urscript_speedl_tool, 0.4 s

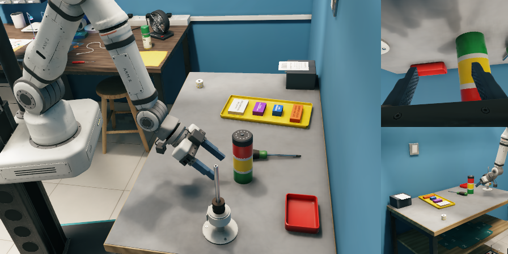R 10 668 774, 72 65 -24, 31 0 95, 72. Camera 748, -5 57 82, 100 9 0

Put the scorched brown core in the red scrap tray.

speedl(in_tool([-0.042, -0.233, -0.052, 0.35, 0.28, 0.35]), a=5)
rq_move(88)
